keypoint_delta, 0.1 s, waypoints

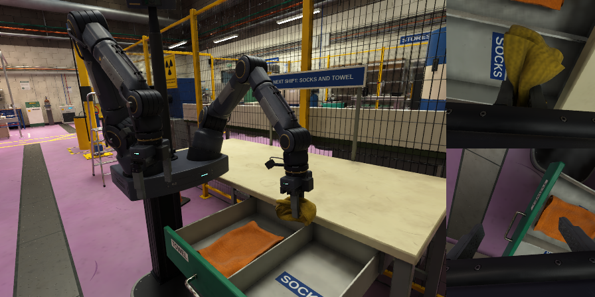R -197 247 612, 0 100 0, 35 0 94, 110. L 211 372 655, 4 100 -8, 71 2 70, 16. Base. Camera 1249, -1 24 97, 100 5 0

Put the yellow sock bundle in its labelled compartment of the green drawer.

R501499502497500499500501498 L495511455497499497503500503 B500500500
